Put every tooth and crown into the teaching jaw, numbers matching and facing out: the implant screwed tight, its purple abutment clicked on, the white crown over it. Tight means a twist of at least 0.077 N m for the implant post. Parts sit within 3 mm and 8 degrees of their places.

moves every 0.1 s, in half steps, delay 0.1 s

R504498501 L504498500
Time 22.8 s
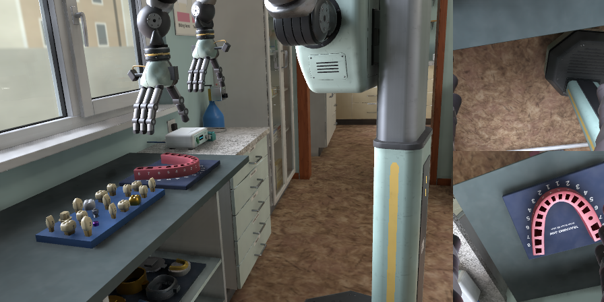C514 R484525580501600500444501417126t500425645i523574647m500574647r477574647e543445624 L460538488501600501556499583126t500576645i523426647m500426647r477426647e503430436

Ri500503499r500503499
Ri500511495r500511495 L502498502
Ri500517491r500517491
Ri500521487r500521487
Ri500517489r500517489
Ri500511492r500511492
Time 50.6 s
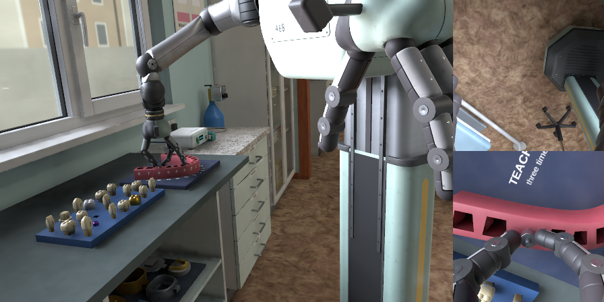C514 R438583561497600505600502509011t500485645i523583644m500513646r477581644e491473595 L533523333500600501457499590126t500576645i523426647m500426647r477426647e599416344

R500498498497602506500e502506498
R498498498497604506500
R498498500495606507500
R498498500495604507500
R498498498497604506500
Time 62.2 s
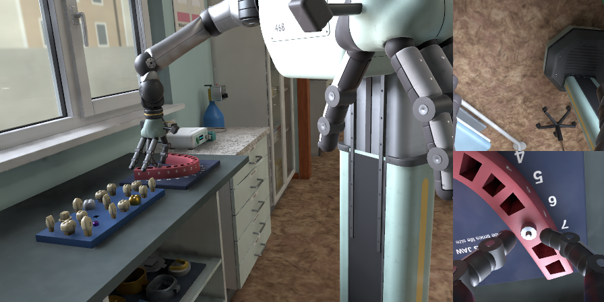C514 R438582561498600505459504409021t500479645i523600632m500518647r477602630e491473595 L533523333500600501457499590126t500576645i523426647m500426647r477426647e599416344

R502500502503400496500i500503498e500502498
R500502500503404496500
R502502500501420496500i500504496
R502502500502442498500i500502498r500502498
R502502502502470500500
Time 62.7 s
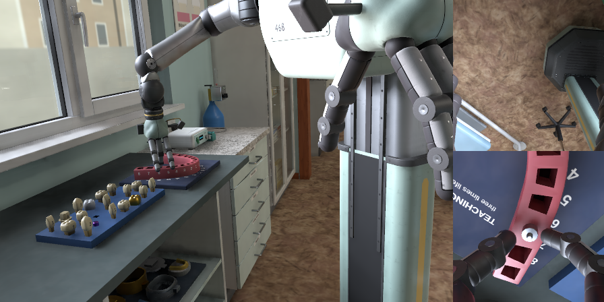C514 R438583561498600505541505409022t500479645i523602630m500519647r477601631e491473594 L533523333500600501457499590126t500576645i523426647m500426647r477426647e599416344

R502500500500490500500
R502498500500498500500
hold
Rt500502500m500498500r500502498
R502498500500504500500t500506500m500495500
R502498500500506500500
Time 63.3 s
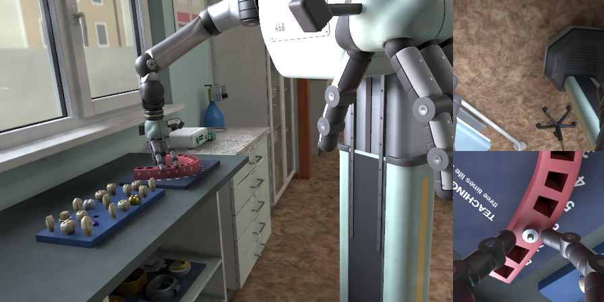C514 R438583561497600505549506413022t500479645i523603629m500519647r477601631e491473594 L533523333500600501457499590126t500576645i523426647m500426647r477426647e599416344

R502498500500508500500t500505500m500495500r500502498
R502500500500508500500t500502499i500499501m500496498
R502500502500506502500t500504498i500495504m500492497r500499500
R502498502500508502500i500494505r500496504
R502498502498512500500t500505498i500494505m500490497r500494505
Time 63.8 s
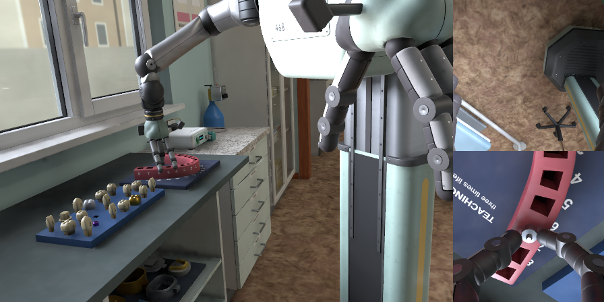C514 R438583561498600505543506410012t500485645i523601630m500515646r477599632e491473594 L533523333500600501457499590126t500576645i523426647m500426647r477426647e599416344

R502498502498520500500t500505498i500494505m500489496r500494504
R500498502498536502500i500494505m500489496r500494504
R502498502499552504500t500506498i500493505m500488495r500495503
R502498500499572504500i500493504m500487495r500493504e504508500
R502498500499590504500i500495503r500493504
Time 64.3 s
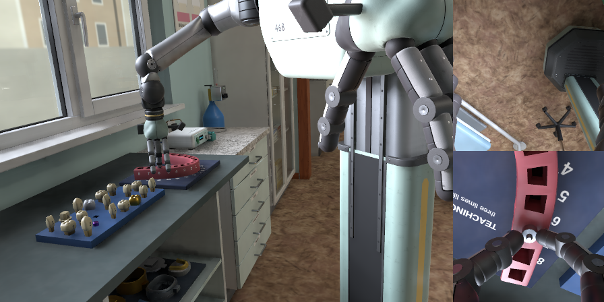C514 R438583561497600505517505402010t500486644i523592638m500514646r477590639e491473594 L533523333500600501457499590126t500576645i523426647m500426647r477426647e599416344

R502498500497596504500i500494503r500493504
R502500500497596504500t500506498i500493504r500494503
R502500500497596504500
R502498500497598506500t500503499m500493497r500498501
R502500500497598506500i500501499r500503498
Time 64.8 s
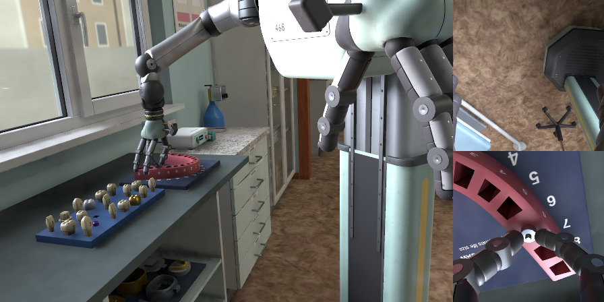C514 R438583561498600505436503423009t500486644i523582643m500513646r477581644e491474594 L533523333500600501457499590126t500576645i523426647m500426647r477426647e599416344

R502500500497600506500i500504497r500505497e504508500
R502500500497596504500t500504499i500506497m500493498r500506497
R502500500495598505500
R504500500497598506500i500503498r500503498
R502500500497592506500i500501499
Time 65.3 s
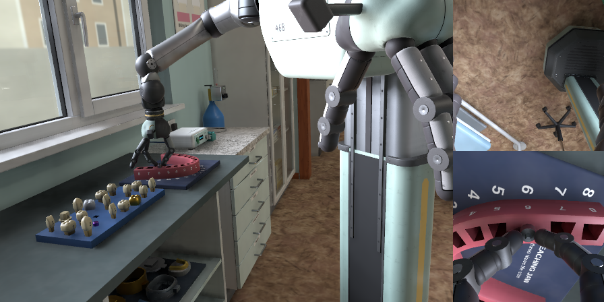C514 R438583561498600505400498505010t500486644i523587641m500513646r477587641e492474595 L533523333500600501457499590126t500576645i523426647m500426647r477426647e599416344

R502500500497578504500i500501499
R502500500498556502500r500501499
R502500498500528502500
R500500498500510500500
hold
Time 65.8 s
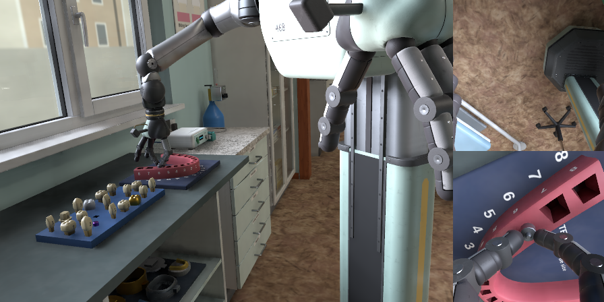C514 R439583561497600505421495561008t500486644i523588640m500512646r477588640e492474595 L533523333500600501457499590126t500576645i523426647m500426647r477426647e599416344

R502502500
Rt500503499m500496499
R502500500t500501500m500499500
R502498500t500499500m500501500
R502496500
R502494500t500499500m500501500
R502490500t500498500m500501500
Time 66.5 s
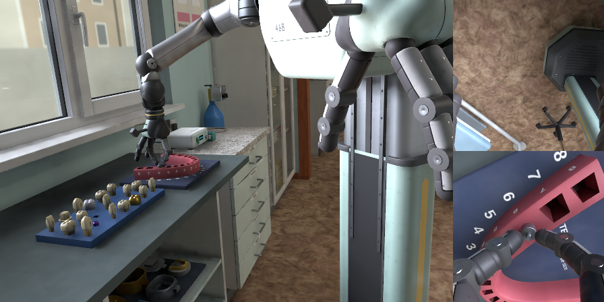C514 R439583561498600505421495561010t500485645i523588640m500514646r477588639e492474595 L533523333500600501457499590126t500576645i523426647m500426647r477426647e599416344

R502488500t500496500i500503498m500503500r500503499
R502490500t500493500i500508494m500507500r500508495
Rt500492500i500511493m500508500r500510493e504510500
Ri500509494r500509493
Ri500507495r500507494
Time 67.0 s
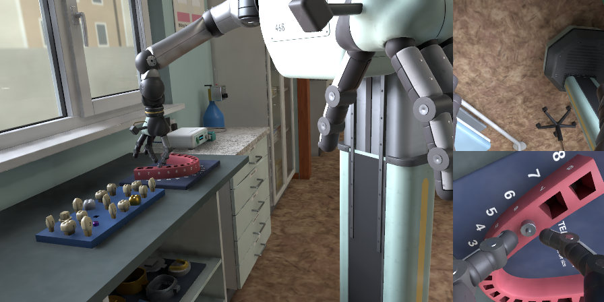C514 R439581561498600505421495561022t500480645i523595635m500519646r477595636e493475595 L533523333500600501457499590126t500576645i523426647m500426647r477426647e599416344

Rt500498500i500504497r500505496
Rt500498500m500501500
Rt500492503m500508503
Rt500476506i500502498m500524505
Rt500459503m500540502
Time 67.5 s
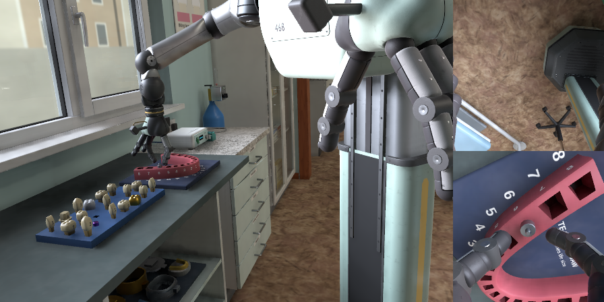C514 R439581561498600505421495561037t500472646i523601631m500527648r477603629e493475595 L533523333500600501457499590126t500576645i523426647m500426647r477426647e599416344

Rt500459499m500542498
Rt500467494m500530495
Rt500481495
hold
Rt500495498
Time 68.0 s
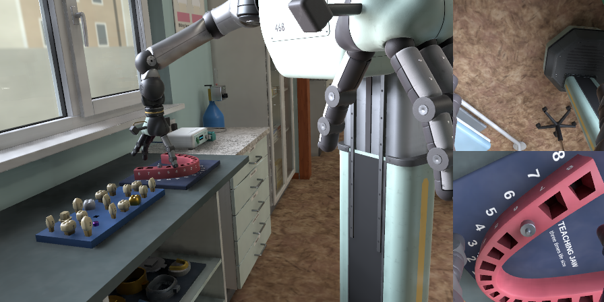C514 R439581561498600505421495561126t500427646i523601631m500573647r477603629e493475595 L533523333500600501457499590126t500576645i523426647m500426647r477426647e599416344

R502498500500498502500t500500499i500502498m500499500
R502498500500480500500t500505499m500495500
R502500500500460498500t500508500m500491500
R500500500502436498500t500510500i500502498m500490500
R500500500503416496500t500510500m500490500
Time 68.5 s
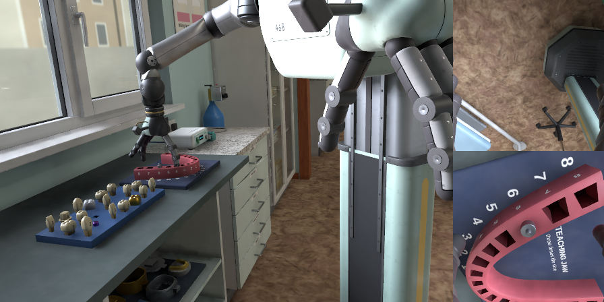C514 R438581561497600504410496543118t500431645i523601631m500566647r477602629e494475595 L533523333500600501457499590126t500576645i523426647m500426647r477426647e599416344

R502500500503408496500t500509500m500490500
R502502500503406496500t500507500m500489500
R502502502503406496500t500506500m500489500
R500500502503406496500t500506500m500489500
R502500500503408496500t500507500m500489496e500504498
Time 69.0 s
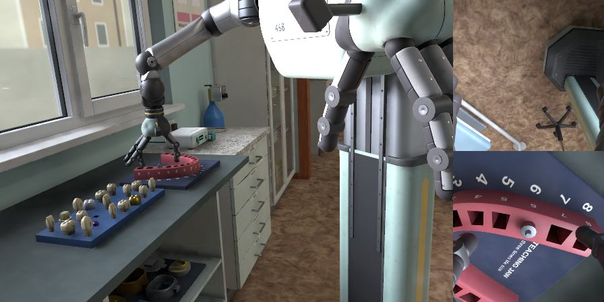C514 R438582561497600505409500459090t500442646i523600631m500550647r477602629e492474595 L533523333500600501457499590126t500576645i523426647m500426647r477426647e599416344

R502500500503408496500t500508499m500489491
R500500500503406496500t500508499m500489487
R502502500503408494500t500509498m500490488
R502502500503406494500t500509495m500490492
R502500500501406496500t500509491m500490496
